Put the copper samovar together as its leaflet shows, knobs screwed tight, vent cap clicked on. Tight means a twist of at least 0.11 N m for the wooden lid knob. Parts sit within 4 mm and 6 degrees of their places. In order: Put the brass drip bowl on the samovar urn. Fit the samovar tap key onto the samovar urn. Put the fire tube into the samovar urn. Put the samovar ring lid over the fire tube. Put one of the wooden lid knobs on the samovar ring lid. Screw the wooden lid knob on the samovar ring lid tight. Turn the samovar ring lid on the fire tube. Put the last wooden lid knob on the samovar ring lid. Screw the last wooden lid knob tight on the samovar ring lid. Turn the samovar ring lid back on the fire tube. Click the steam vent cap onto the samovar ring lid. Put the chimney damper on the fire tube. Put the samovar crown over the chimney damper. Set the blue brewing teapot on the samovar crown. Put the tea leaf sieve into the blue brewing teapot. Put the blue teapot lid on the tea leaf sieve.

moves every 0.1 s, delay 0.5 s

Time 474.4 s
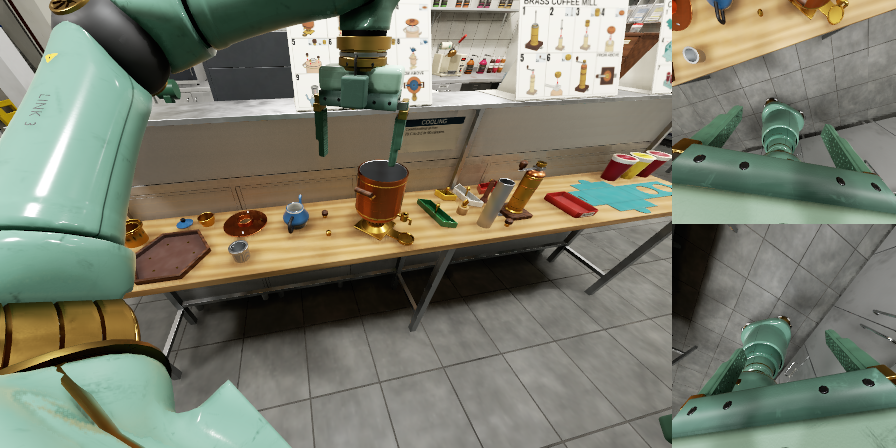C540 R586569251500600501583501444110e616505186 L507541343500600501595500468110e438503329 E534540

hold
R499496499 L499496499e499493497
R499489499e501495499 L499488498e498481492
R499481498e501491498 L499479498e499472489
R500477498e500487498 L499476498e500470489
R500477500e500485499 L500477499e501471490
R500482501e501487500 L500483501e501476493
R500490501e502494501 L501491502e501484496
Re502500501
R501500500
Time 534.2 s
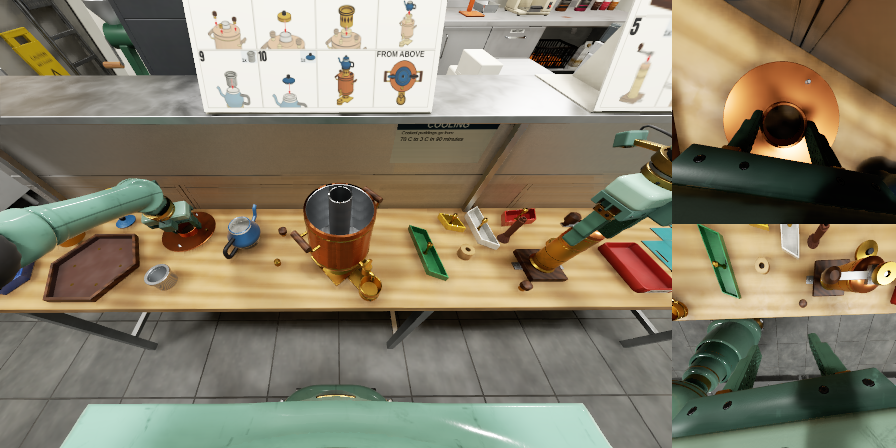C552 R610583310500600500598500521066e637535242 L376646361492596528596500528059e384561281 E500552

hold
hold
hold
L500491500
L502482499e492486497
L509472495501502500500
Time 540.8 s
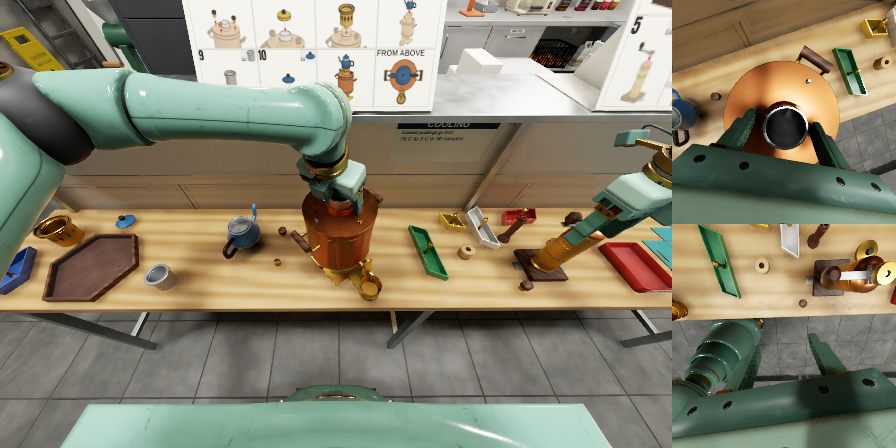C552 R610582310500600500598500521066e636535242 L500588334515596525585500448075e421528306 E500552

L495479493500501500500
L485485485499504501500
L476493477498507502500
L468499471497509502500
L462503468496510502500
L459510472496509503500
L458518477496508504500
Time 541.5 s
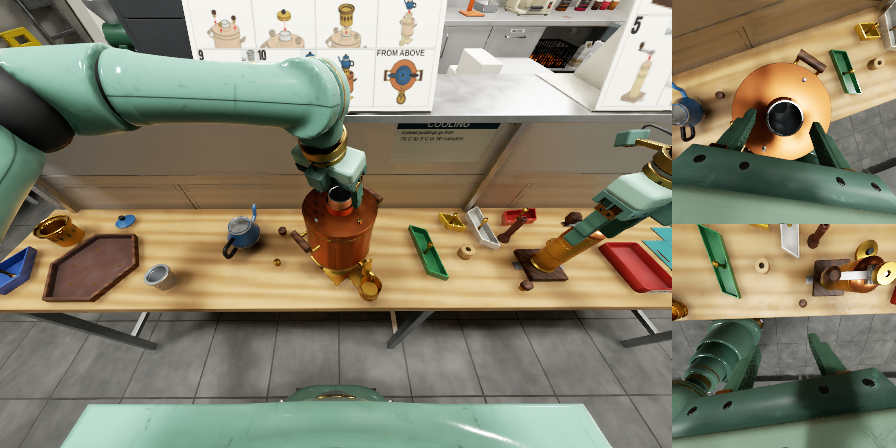C552 R610582310500600500598500521066e636535242 L498579331515596525585500447075e417522304 E500552

L461528488496506503500
L464536499496503503500
L466540505497501503500
L467540508497500503500
L469540511498500503500
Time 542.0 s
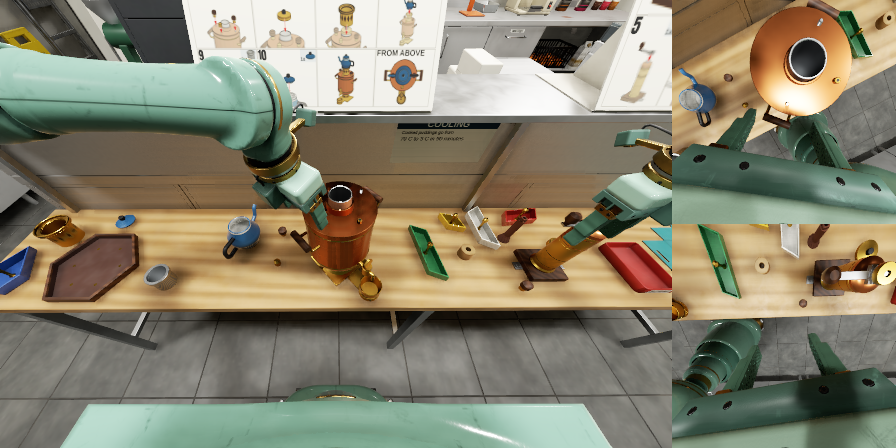C552 R610582310500600500598500521066e637535242 L482580318515597518576500435075e402523298 E500552

L473539515498500503500
L480537523497500503500
L488535531497500503500
L496531537498501503500
L501527540498500503500
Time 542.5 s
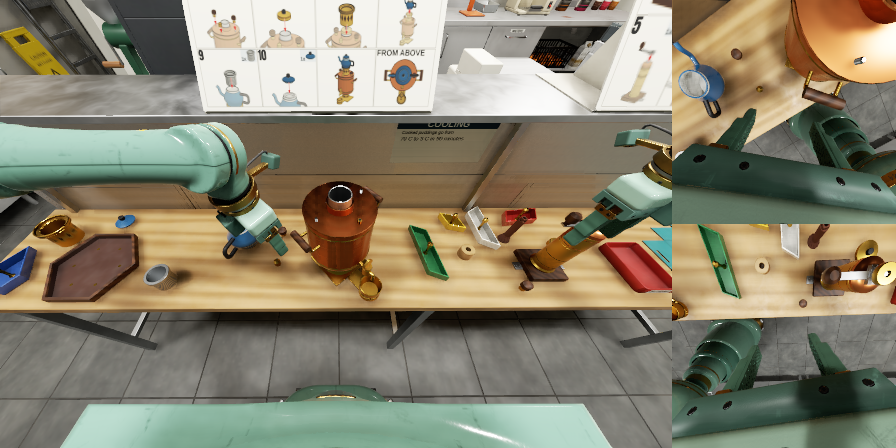C552 R610582310500600500598500521066e637535242 L461601318511599510572499431075e386539288 E500552

L504526542498500503500
L505525543499500502500
L504524540499500502500
L504522536499500502500
L504515527500500502500
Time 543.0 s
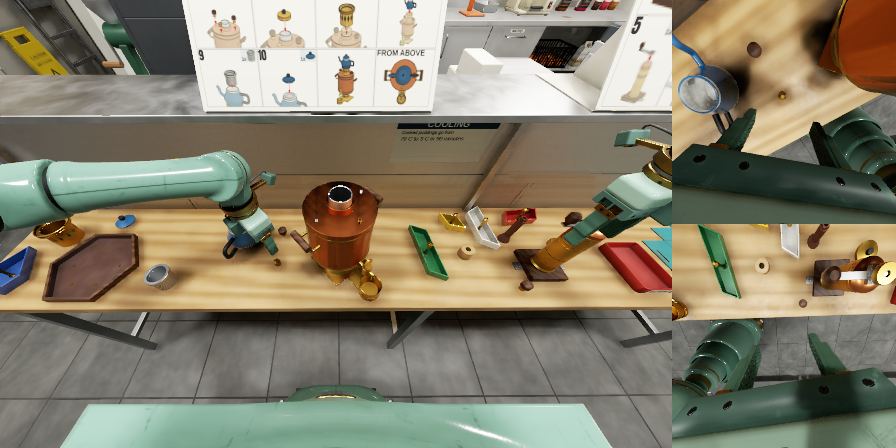C552 R610582310500600500598500521066e637535242 L453620333505600505571499430075e393549293 E500552

L503509518
L502504509
hold
hold
L500499500500500500500
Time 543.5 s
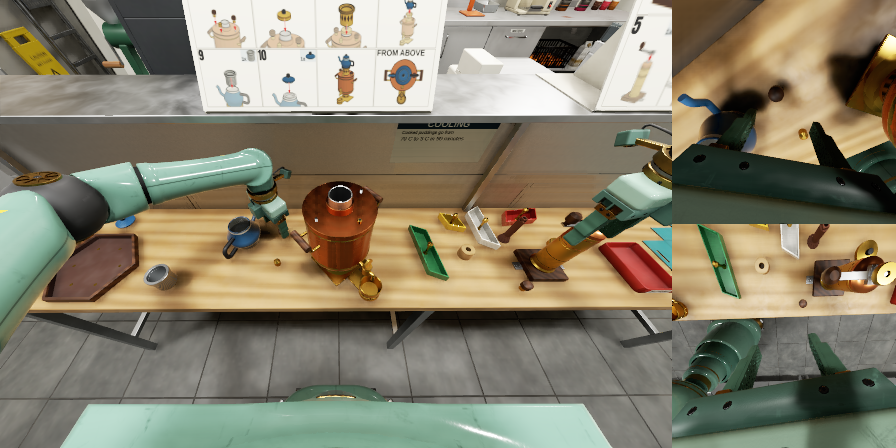C552 R610582310500600500598500521066e637535242 L454633353501600500571499430075e409556300 E500552

L500499500
hold
hold
hold
hold
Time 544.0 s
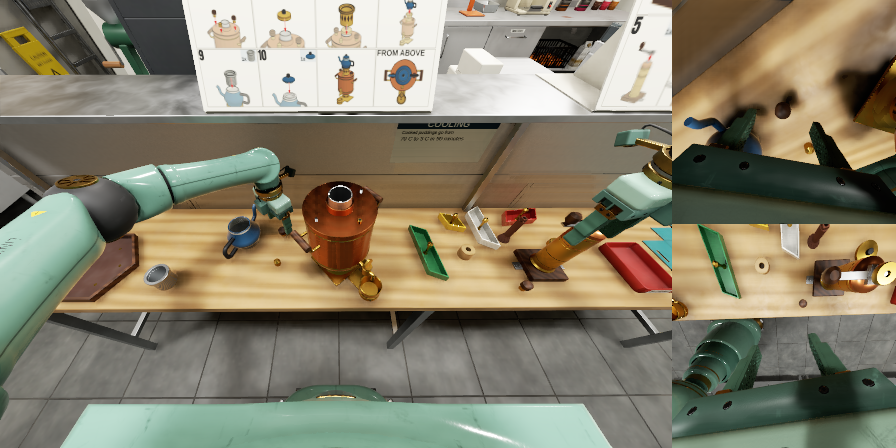C552 R610582310500600500598500521066e636535242 L455635358500600500571500430075e414558302 E500552

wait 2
L500507500500500500481
L499514501
L499519501
L500519500
L500517500
L500513499
L500507499
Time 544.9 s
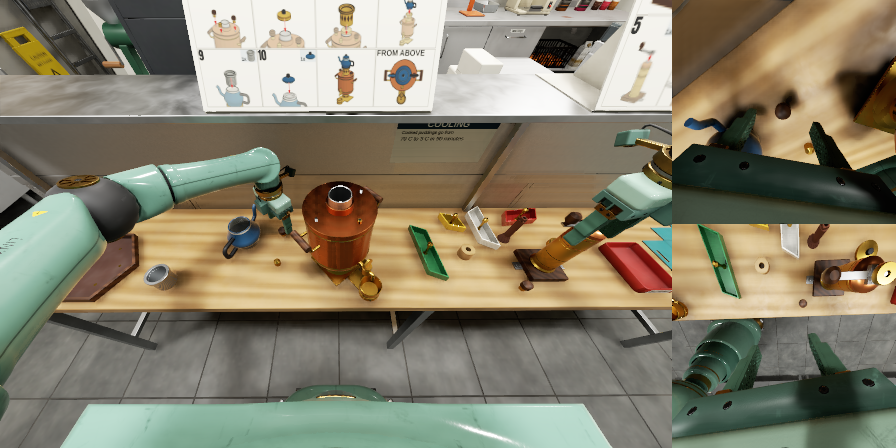C552 R610582310500600500598500521066e636535242 L455636358500600500571500430067e415559302 E500552

hold
hold
hold
L500499500500499500460
L500499500500499500460
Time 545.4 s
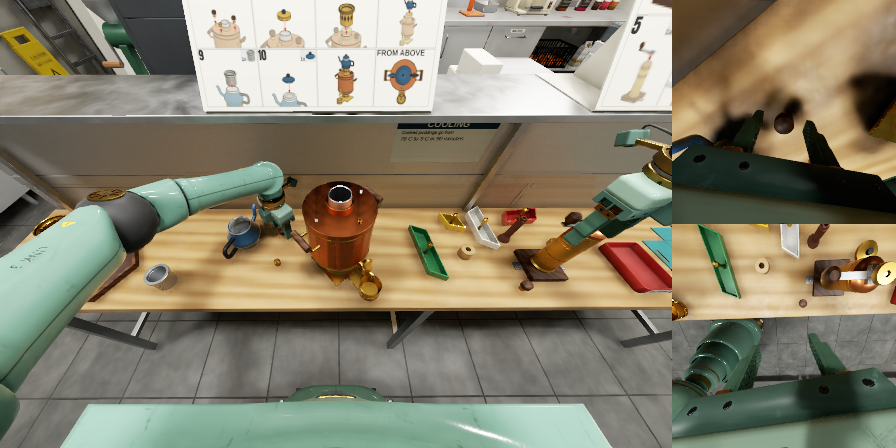C552 R610582310500600500598500521066e636535242 L455646358500600500571500430056e419565301 E500552

L500499500500500500460
L500500500500500500475
hold
hold
hold
hold
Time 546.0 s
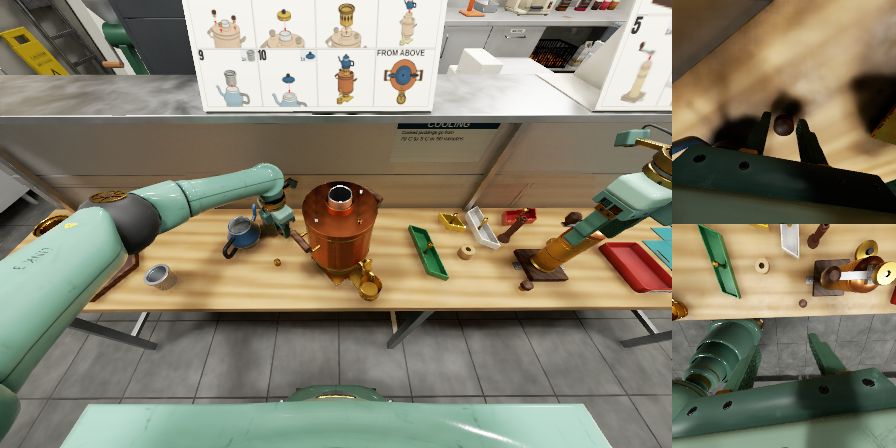C552 R610582310500600500598500521066e636535242 L455646358500600500572500431025e419565301 E500552

L500491499
L499482498
L498475489500498500500
L497471478500496500500
L495468468499493500500e466475493
L495466462499491500500
L497464461499491500500
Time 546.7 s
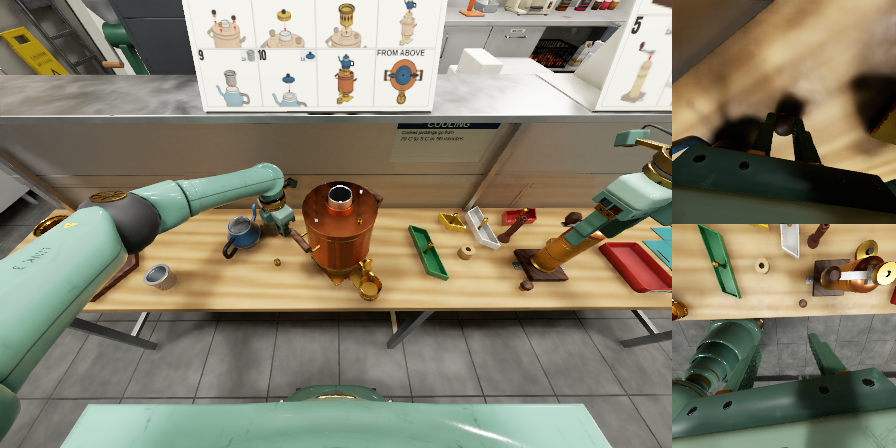C552 R610582309500600500598500521066e636535242 L455645358500600500572500431025e418564301 E500552

L500462463498491500500
L507457469498491500500
L513454476498491500500
L517452482499491501500
L520453486499492501500
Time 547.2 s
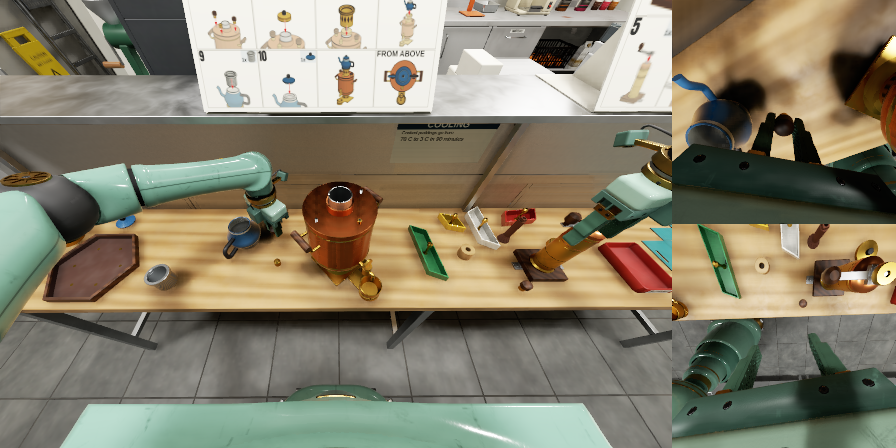C552 R610582310500600500598500521066e637535242 L453630346500600502578501438025e403553298 E500552

L523452488499492500500
L525453488499492500500
L531458489499492500500
L537464491500491500500
L542473493500491500500
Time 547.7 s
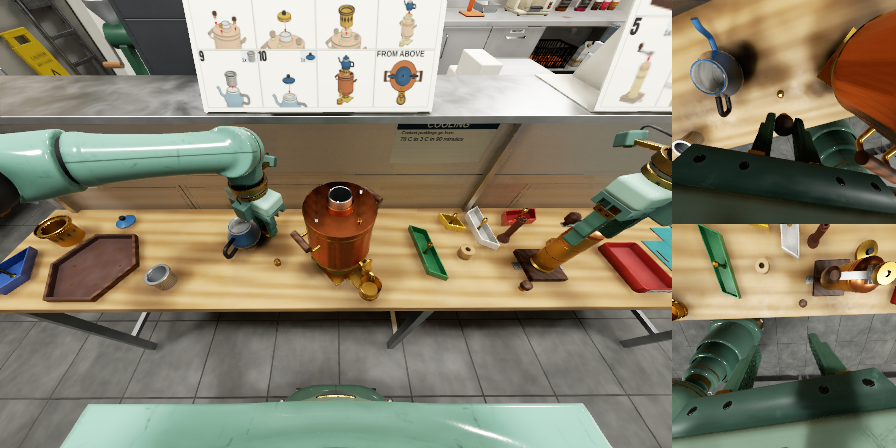C552 R610582310500600500598500521066e637535243 L458607331500600501588500452025e396538296 E500552

L541481494500492500500
L532488495500495499500
L521492497500497499500
L510497499
hold
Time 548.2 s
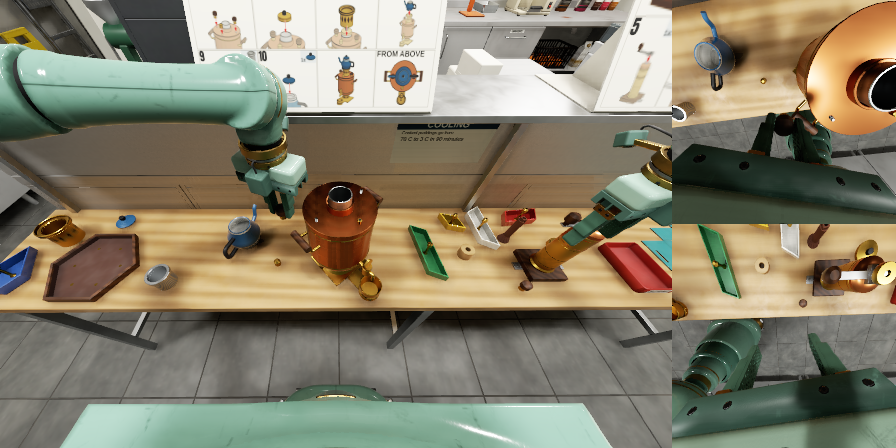C552 R610582310500600500598500521066e637535243 L473584325500600500594500466025e406521299 E500552

hold
hold
hold
hold
hold
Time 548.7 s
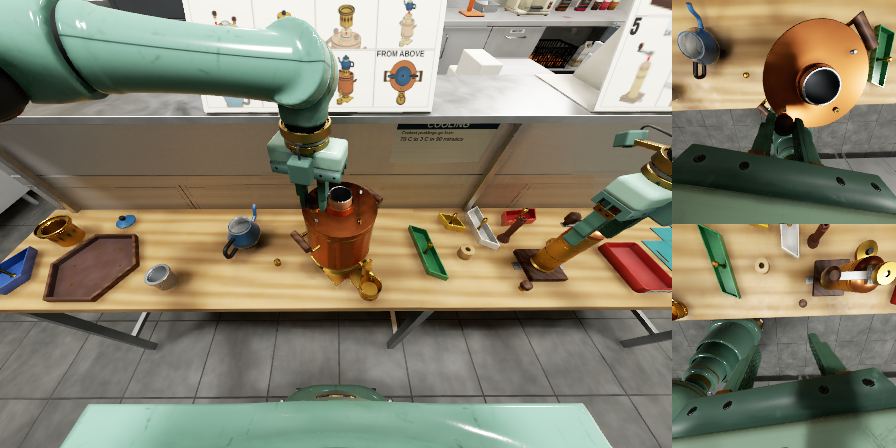C552 R610582310500600500598500521066e636535242 L488578323500600500597500475025e419515302 E500552

L500503499
L500508499
L500510499
L499509499
L499508499
L500507500
L500507500
L500507500
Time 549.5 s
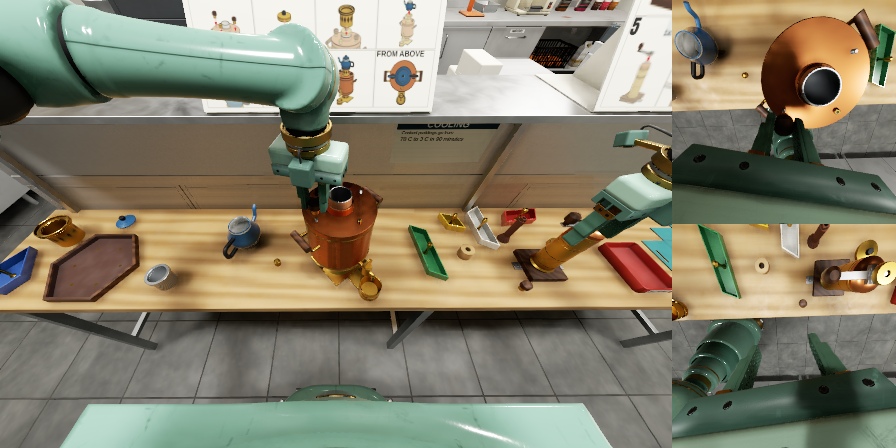C552 R610582310500600500598500521066e636535242 L488580323500600500597500475025e419516303 E500552

hold
hold
hold
L500500499500521500500
L500500499500542500500
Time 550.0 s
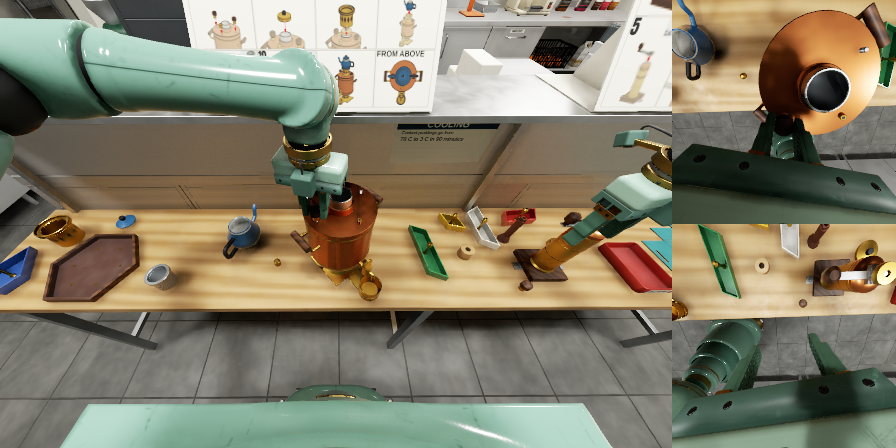C552 R610582310500600500598500521066e636535242 L488584323500600500597500475025e419519303 E500552

L500500499500550499500
L500500500500550499500
L500500499500551499500
L500500499500550499500
L500500499500551499500e500522502
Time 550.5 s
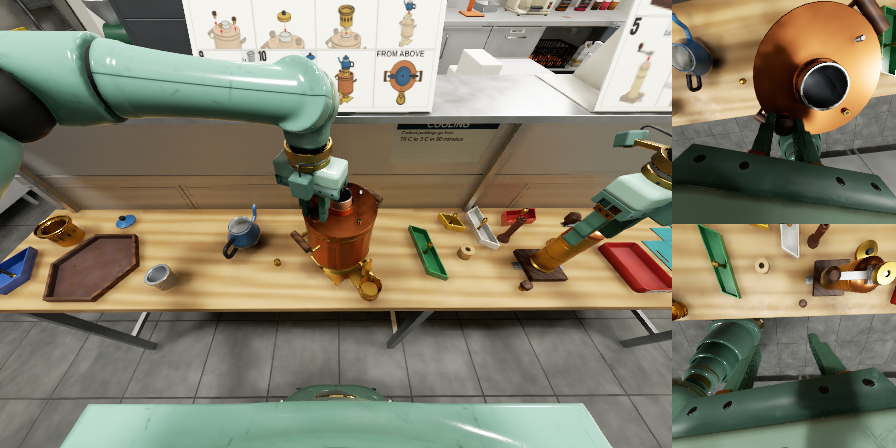C552 R610582310500600500598500521066e636535242 L488585323500600500584500446024e419522304 E500552

L500500499500551499500
L500500500500551499500
L500501500500551500500
L500501499500551500500
L500501499500551499500e503522500
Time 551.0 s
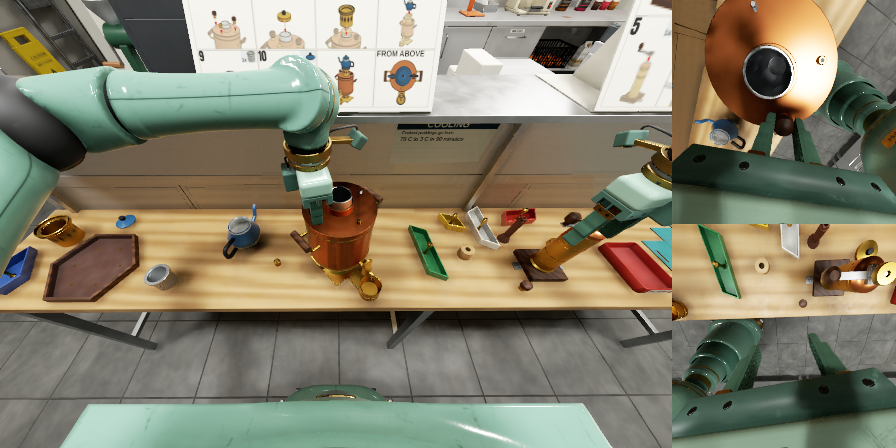C552 R610582310500600500598500521066e636535242 L488585323500600500515500401025e418530305 E500552

L500501499500551499500
L500501499500551499500
L500501499500551499500e505520498
L501501499500550499500
L501501499500551499500
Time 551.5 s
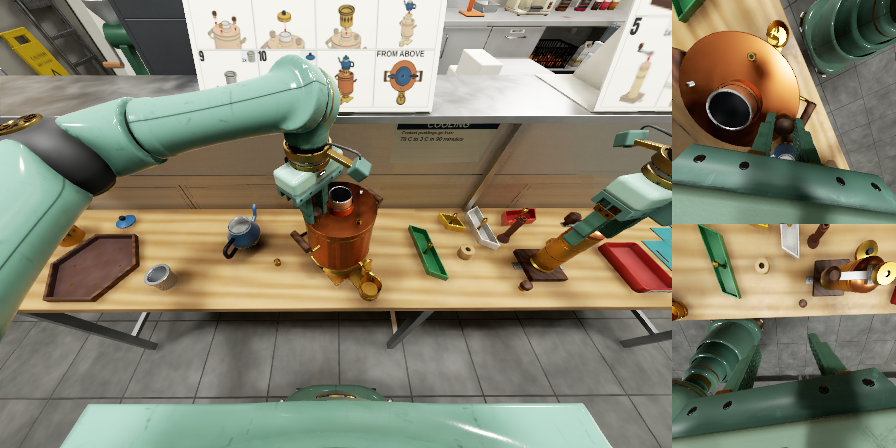C552 R610582310500600500598500521066e636535242 L488585323500600500428500430025e418540306 E500552

L500501499500550499500e502507500
L500501499500550499500e500502500
L500501499500550499500e499501500
L500501499500551499500e500501500
L500501499500551499500e500501500
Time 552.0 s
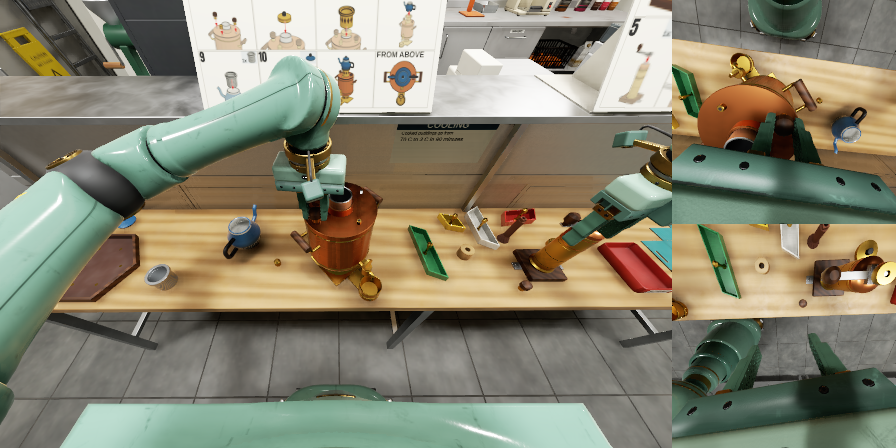C552 R610583310500600500598500521066e637535243 L488586323500600500402500519025e421551305 E500552

L500501499499550499500e500502499
L500501499499546499500
L500501499500530499500e501505499
hold
L500501499499502500500
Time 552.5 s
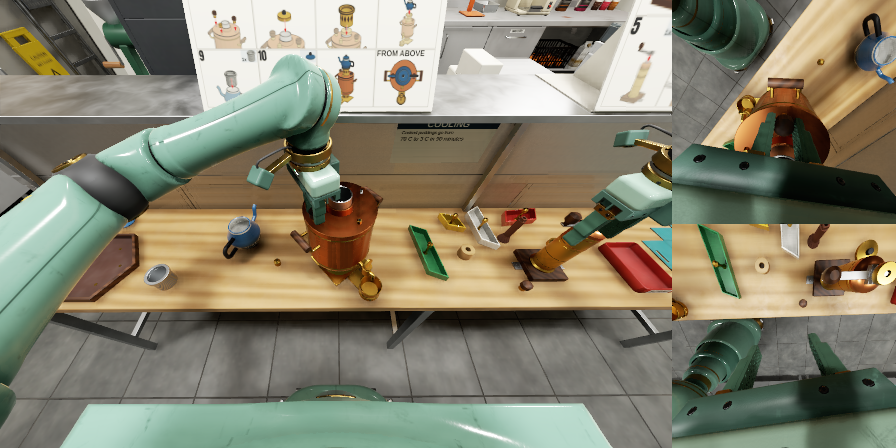C552 R610582310500600500598500521066e637535242 L488585323499600500459499591024e421552305 E500552

hold
hold
L500501499500499500511
hold
hold
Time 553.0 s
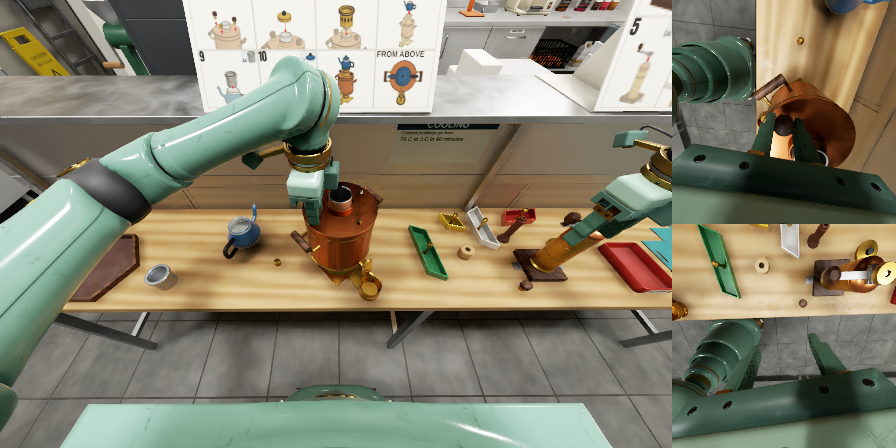C552 R610583310500600500598500521066e636535243 L488586323500600500512500599025e421554305 E500552

hold
L500499499499496500500
L500499499499477500500
L500499500500458501500
L499499500500448501500
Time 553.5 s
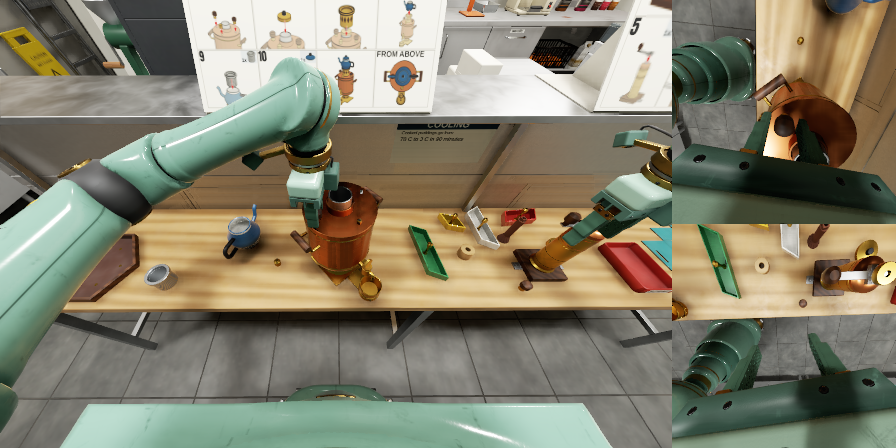C552 R610583310500600500598500521066e636535242 L488586323500600500512500599035e421554305 E500552

L500499499500447500500e495483501
L500499500500447500500
L500500500500446501500
L500499500500446501500
L500499499500447500500
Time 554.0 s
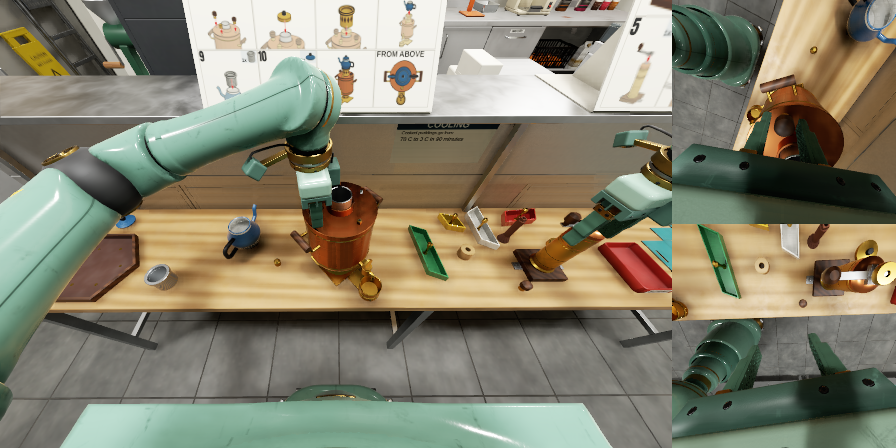C552 R610583310500600500598500521066e636535242 L488586323499600499461500592036e420547305 E500552

L499499499500448500500
L499499500500447501500
L500499500500447501500e500484499
L501500499500447501500
L500500499500447500500
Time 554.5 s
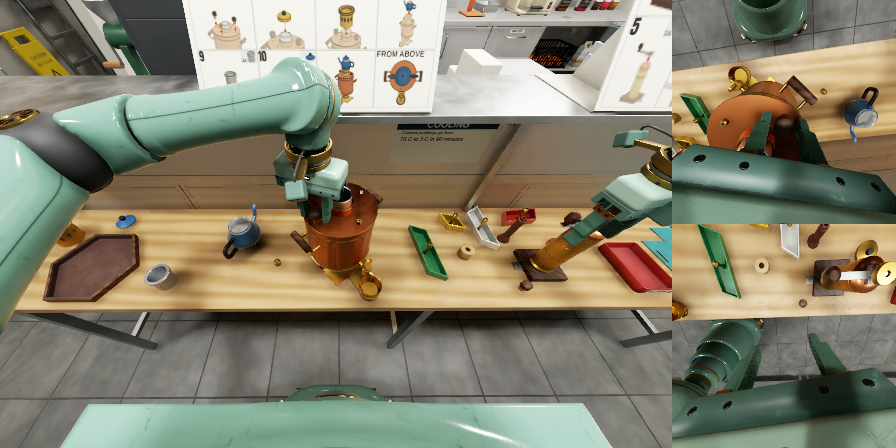C552 R610583310500600500598500521066e636535242 L488586323500600500403500526036e418539306 E500552

L500499500500448500500
L500499500500446500500
L500499500500447501500
L500499500500447501500
L500499500500447500500
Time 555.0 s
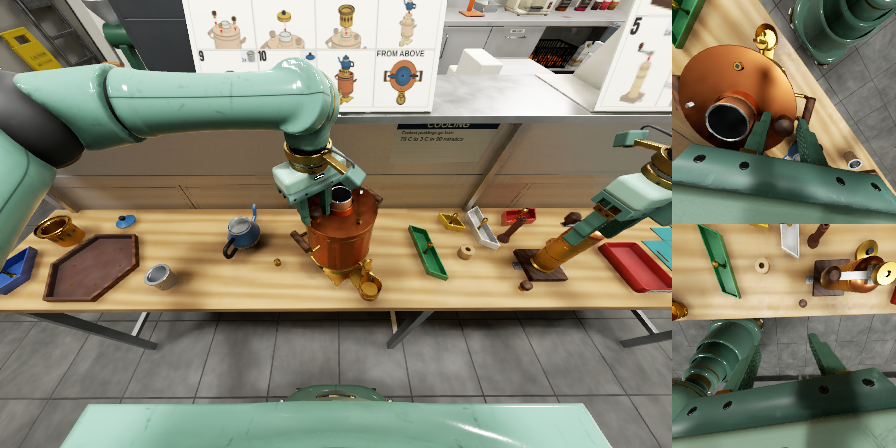C552 R610582310500600500598500521066e636535242 L488586323500600500426500433036e418529305 E500552

L500499499500447500500
L499499499500447500500
L499499499500447500500
L500499499499447500500
L500499500499447500500
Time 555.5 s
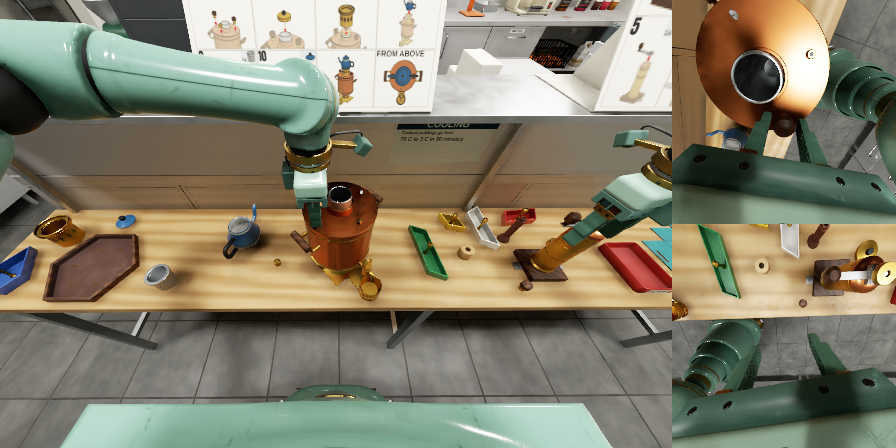C552 R610582310500600500598500521066e636535242 L488586323500600500517500402036e419518303 E500552

L500499500500447500500
L500500500500447501500
L500500499500447501500e508488495
L500499499500447500500e502496498
L499499500500451500500e499500500
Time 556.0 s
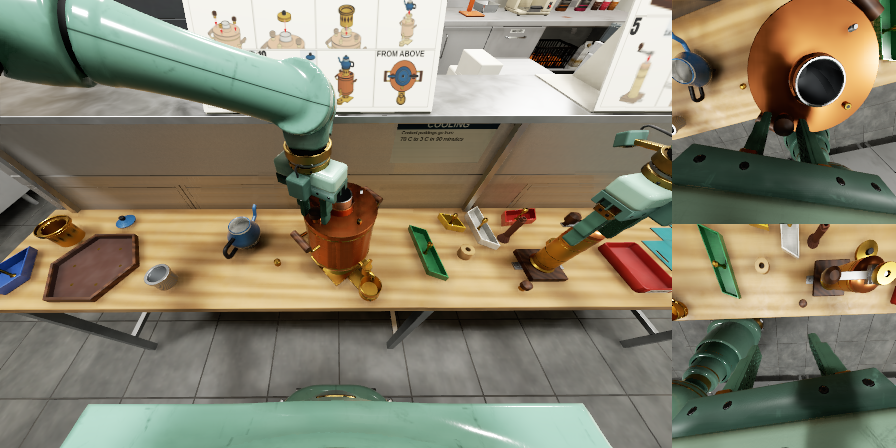C552 R610582310500600500598500521066e636535242 L488586323500600500592500461036e423508301 E500552

L499499500500468500500
hold
hold
hold
L500500500500500500464
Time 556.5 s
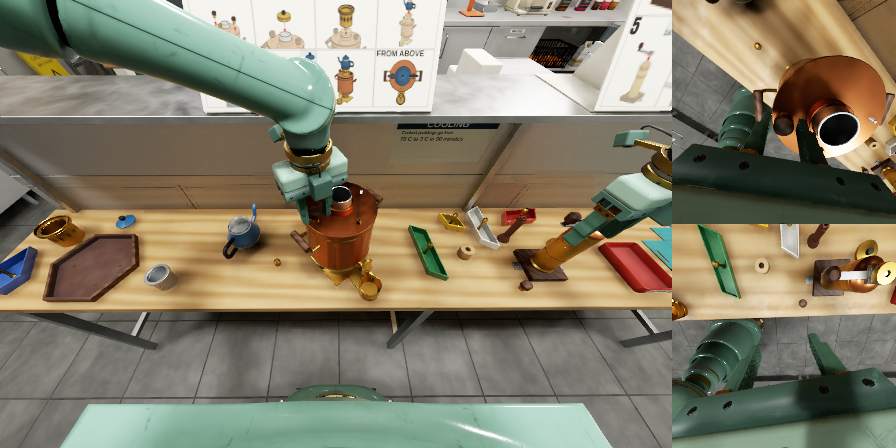C552 R610582310500600500598500521066e636535242 L488586323500600500583500556036e428500298 E500552

hold
hold
hold
L500500499500504500500
L500500499500523500500
L500500499500542500500
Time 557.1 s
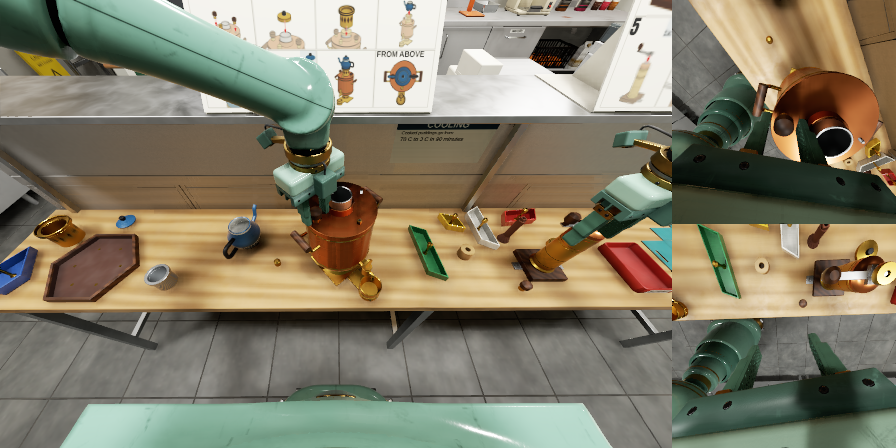C552 R610583310500600500598500521066e637535242 L488586323500600500571500571028e428500298 E500552

L500500499500552499500
L500500500500553499500
L500500500500553500500
L500500499500554500500
L500500499500553499500
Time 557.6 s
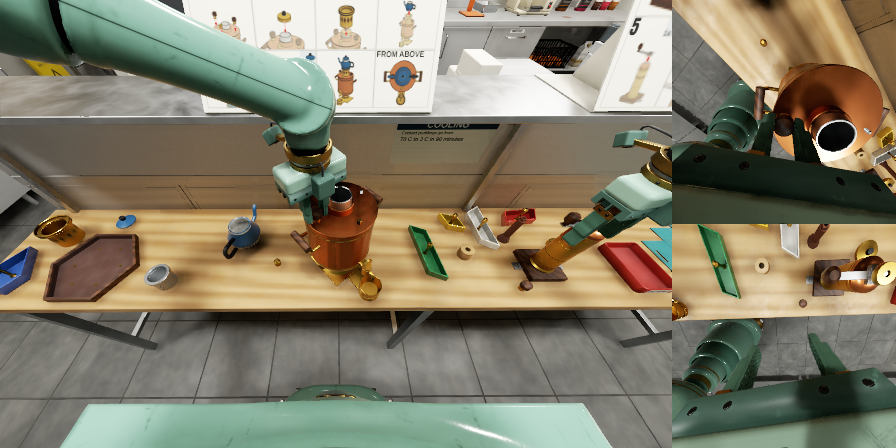C552 R610583310500600500598500521066e636535242 L488586323500600500590500545025e426504299 E500552

L500500499500553499500
L500500499500554499500
L500500499500553499500
L500500499500552499500
L500499499500553500500
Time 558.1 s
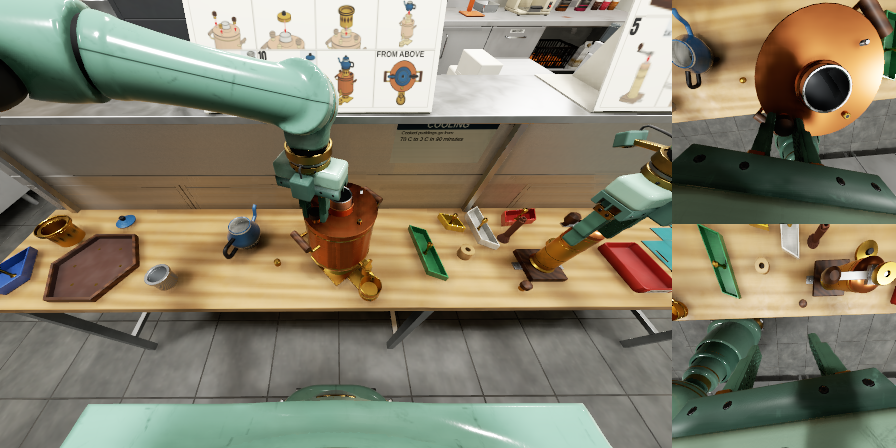C552 R610583310500600500598500521066e636535242 L488586323500600500590500457025e421513302 E500552

L500499499500553500500
L500500499500554499500
L500500500500554499500e499523502
L500499499500553500500
L500499499500552500500
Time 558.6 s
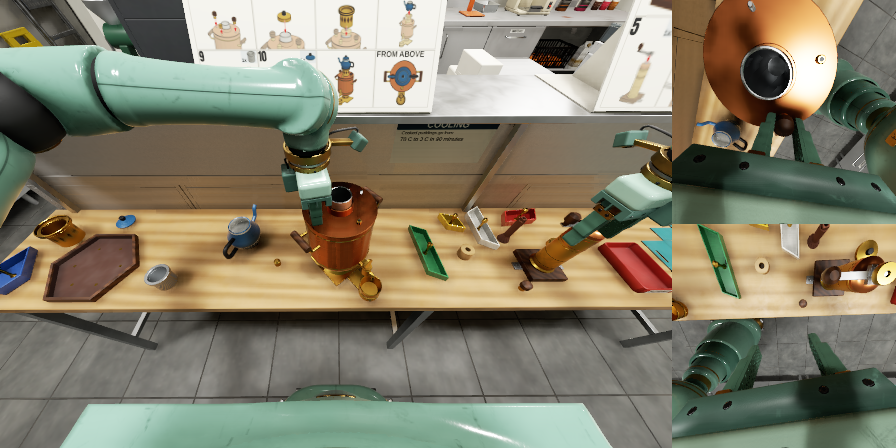C552 R610583310500600500598500521066e636535242 L488586323500600501513501401025e418524304 E500552

L500500499500553499500
L500500499500553499500
L500499499500554499500e504522500
L500499499500554499500
L500499499500553499500
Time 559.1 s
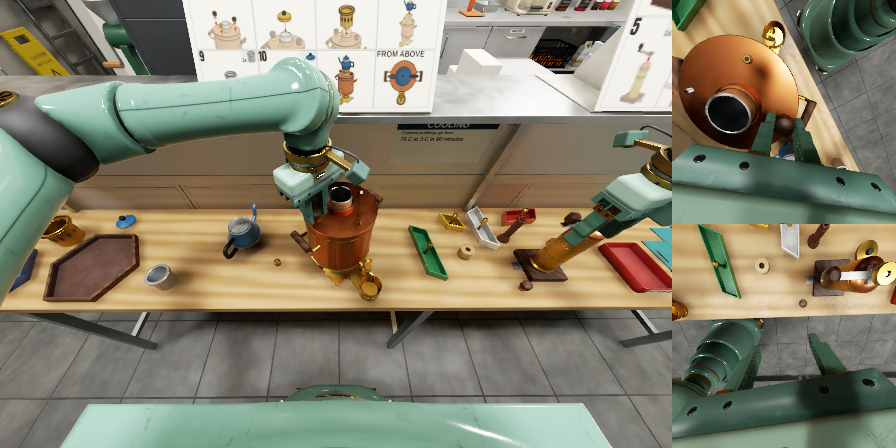C552 R610583310500600500598500521066e637535242 L488586323500600500423500436025e418535305 E500552

L500499499500553499500
L500500499500553499500
L500500499500553499500
L500499499500554499500e502507499
L500499499500553499500e500500500
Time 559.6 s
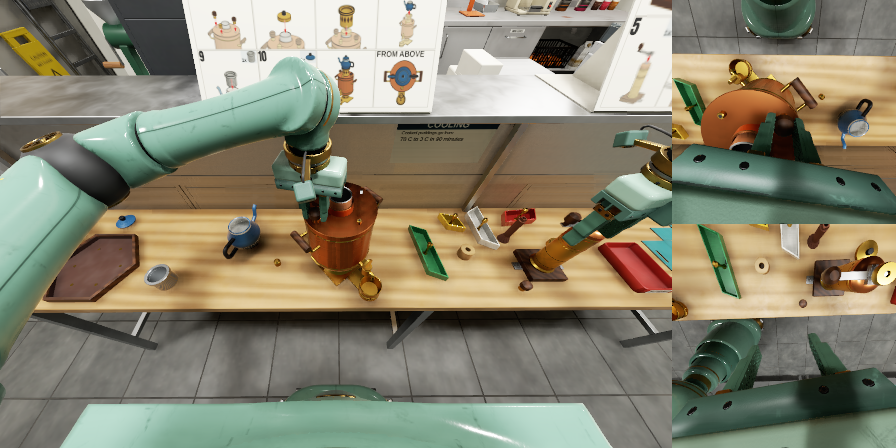C552 R610583310500600500598500521066e636535242 L487586323500600500405500530025e419545305 E500552

L500499500500549499500
L500499500500531499500
L500499499500512500500
hold
hold
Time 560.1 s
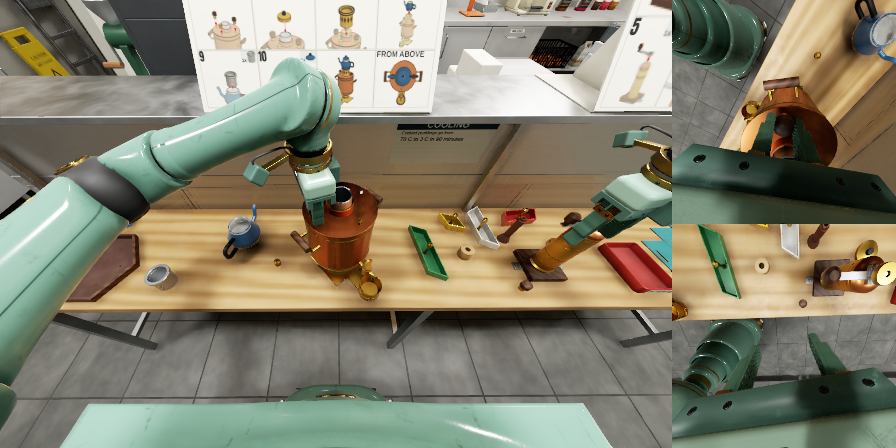C552 R610583310500600500598500521066e636535242 L488586323500600500474500597025e421553305 E500552

L500499499499499500511
hold
L500500500500500500500
L500500500
L499500499500496500500
